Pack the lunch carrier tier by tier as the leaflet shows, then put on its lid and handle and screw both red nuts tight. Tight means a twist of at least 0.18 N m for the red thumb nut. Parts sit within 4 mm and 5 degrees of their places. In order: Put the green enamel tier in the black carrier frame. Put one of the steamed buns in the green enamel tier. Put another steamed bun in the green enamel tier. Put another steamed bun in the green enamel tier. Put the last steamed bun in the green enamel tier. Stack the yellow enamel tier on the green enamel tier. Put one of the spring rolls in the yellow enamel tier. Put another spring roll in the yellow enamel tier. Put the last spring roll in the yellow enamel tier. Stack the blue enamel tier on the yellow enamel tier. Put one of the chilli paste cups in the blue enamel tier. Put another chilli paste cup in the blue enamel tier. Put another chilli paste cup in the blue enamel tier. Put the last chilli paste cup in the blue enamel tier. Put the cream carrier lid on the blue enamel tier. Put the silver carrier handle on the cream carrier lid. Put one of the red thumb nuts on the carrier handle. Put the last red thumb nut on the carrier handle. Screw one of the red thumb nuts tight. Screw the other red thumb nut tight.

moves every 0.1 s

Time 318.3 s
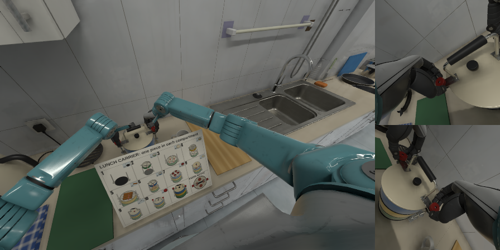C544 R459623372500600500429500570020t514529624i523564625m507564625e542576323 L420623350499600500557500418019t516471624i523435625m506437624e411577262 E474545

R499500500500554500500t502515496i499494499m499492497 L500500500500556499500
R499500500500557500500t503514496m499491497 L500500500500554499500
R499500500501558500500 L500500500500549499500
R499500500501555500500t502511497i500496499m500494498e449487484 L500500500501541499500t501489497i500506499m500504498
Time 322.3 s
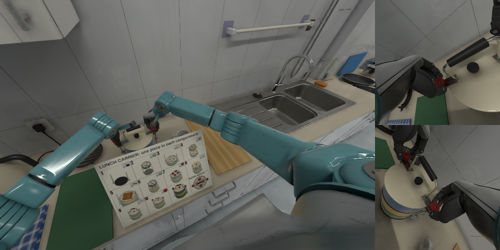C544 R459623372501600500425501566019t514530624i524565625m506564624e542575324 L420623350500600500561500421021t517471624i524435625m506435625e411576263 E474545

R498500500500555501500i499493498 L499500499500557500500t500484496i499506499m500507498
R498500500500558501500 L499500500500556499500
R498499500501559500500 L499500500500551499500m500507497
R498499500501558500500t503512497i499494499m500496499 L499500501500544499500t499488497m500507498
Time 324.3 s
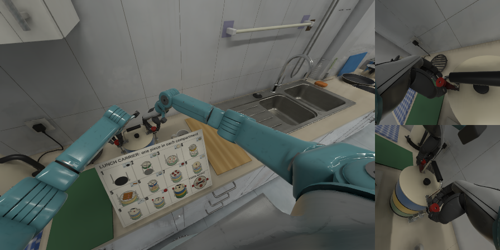C544 R459623372500600500404500529024t515526624i524565625m506565624e540573324 L420623350500600500594500466026t515474624i524433625m506433625e423574270 E474545

Rt501505499m501501501 L500500500500499500500t500497499i500501500m500501500
R500500500500505500500t501510498i499496499m500499500 L500500500500506500500t501492498i500503499m500503499
R500500500500519500500t501516496i499494498m500496498 L499500501500527500500t501487496i499505498m500505498e472504485
R499501500500534500500 L499501500499547500500t501485496i499507498m500506498
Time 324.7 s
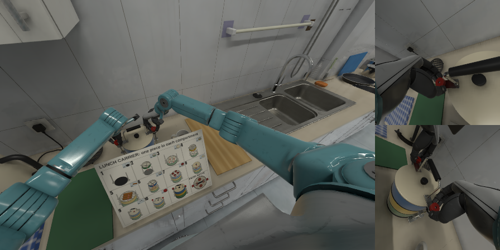C544 R459623372500600500411500545020t515529624i523563625m506565624e541574324 L420623350500600500583500445020t515471624i524435624m506436624e419575268 E474545

R499500500500545499500t501515496i499493498m500494498 L499500499500557500500
R499500500500552500500 L499500500500558499500
R499500501500556500500t502514496 L499500500500557499500
R499500501500558500500t503514496 L499500500500554499500
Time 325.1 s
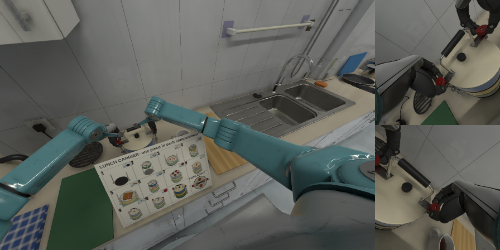C544 R459623372500600499465501594019t514529624i523562625m507565624e537578321 L420623350500600499517499401019t516469624i524434625m506436624e403575257 E474545

R500500501500559500500 L500500500500548499500
R500500500501552500500t502510498i500496499m500496499e452486485 L500500501501538499500t500492498i499505499m500504499e493488501
R500500499501531499500t500502500i500499500m500499500 L500500501501521499500t500498500i500501500m500501500
R500500499500504499500t500499500i500501500m500501500 L500500500500503500500t500501500i500499500m500499500
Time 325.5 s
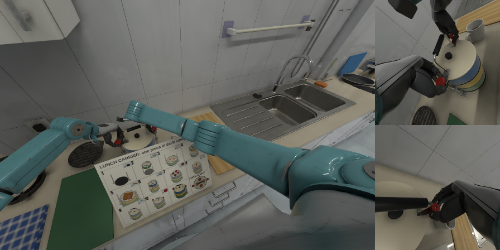C544 R459623372500600500522500598021t514528624i524563625m507566625e521575315 L420623350500600500474500403021t516471624i524434625m506436625e399571257 E474545

R500500500500474500500t500499500i500502500m500501500 L501500500500482500500t500501500i500498500m500498500
R501501500500453500500t500498500i500502500m500502500 L501501500500466500500t500501500i500498500m500498500
R501501500500443500500i500502500e549505518 L501501500500454500500
R501500500499442500500 L501500501500449500500
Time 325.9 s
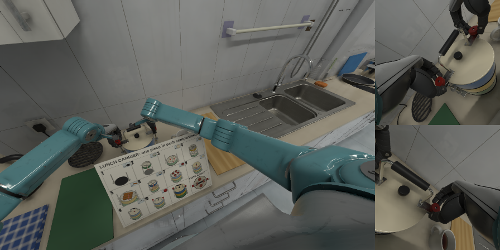C544 R459624372500600500458500591025t514526624i524566625m507568625e534578320 L420624350500600499524499403024t516472624i524432625m506433625e400573257 E474545

R501500500499444500500t500499500i500501500 L500499501500445500500i500501500
R500499500500448500500t501500500m500499500 L499499501500444501500t500499500i500503500m500502500
R500499501500453501500 L499499500500443501500
R500499501499461501500t501504500i500498500m500497500 L501499500500447501500t499500500
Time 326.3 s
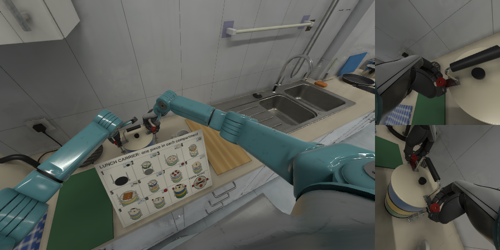C544 R459623372501600501409501542025t515526624i524566625m507567625e542574324 L419623350501600500586499449023t514473624i524434625m506435625e415575266 E474545

R500499501499477501500t501504499i500499500m500499500 L501500500500467501500t501497499i500499500m501500500
R499500500500495501500t501510498i499497499m500497499 L501500501500492501500t502492498i499502499m500502499
R499500500500516500500t501515496i499495499m499494498 L499500500500523501500t502487497i499505499m500505498e477504488
R499500499500533500500t501515496i499494499 L499500500500546500500t501489497i499504499
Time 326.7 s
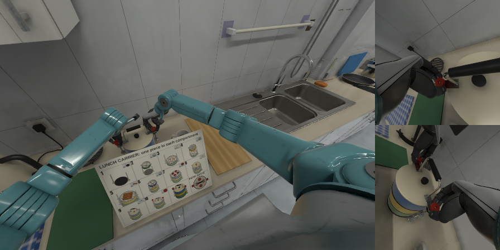C544 R459623372501600500410501544020t515530624i523564625m506565625e541573325 L420623350500600500584500446020t515471624i524435625m506435625e419574268 E474545

R499500500500545500500m500493498 L499500499500557500500
R499500500500551500500t502515496i499493498 L499500500500558500500t500488497i500504499
R499500500500555500500m500492497 L499500500500557500500t500487496i500505499m500505498e466491479
R499500500500558500500 L499500500500554499500t500486496m500506498
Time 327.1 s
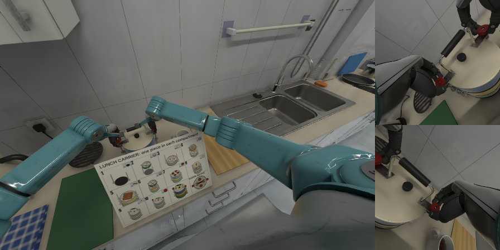C544 R459623372500600499462501593019t515530624i524563625m506565625e538577322 L420624350499600499519500402020t516470624i524435625m506435625e402574258 E474545

R499500501501559500500t502514496i499494498 L499500500500548499500i499506499
R499499500501554500500t501510497i500496499m500495498 L499499501501540499500t500490498i499504499m500505499
R500499499501533499500t501503499i500499500m500499500 L500499501501524499500t500497500i500501500m500502500
R500500499500507499500t501500500i500501500m500501500 L500500501500505500500t500501500i500499500m500499500
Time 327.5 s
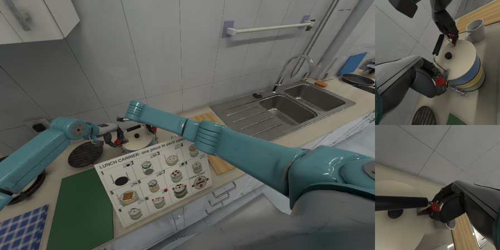C544 R459623372500600500521500598021t514529624i524564625m506566625e521575315 L420623350500600500474500404021t516471624i524435625m506435625e399571257 E474545

R500500500500477500500t501499500i500502500m500501500 L500500500500484500500t500501500i500498500
R500500500500455500500t501498500i500502500m500502500 L501500500500467500500t500501500i500498500m500498500
R501500500500444499500t500498500i500503500m500502500 L501501500500455500500
R501500500500442499500t500498500 L500500500500449500500
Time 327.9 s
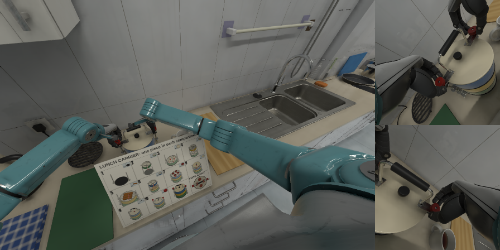C544 R459623372501600500460500592026t515526624i524567625m506568625e534578319 L420624350500600500522500402024t516472624i524433625m506433625e400573257 E474545

R501501500500444500500i500501500 L500499501500446500500t500500499m500500499
R501500501499448501500t500501500i500499500m500498500 L500500501500445500500t500499499i500502499m500501499
R501500501499453501500t500501500i500499500m500498500 L500500501500443501500i500502500m500501500e543496530
R500499502499460501500t500503500i500499500m500498500 L500500500500446501500t500501501m500501501
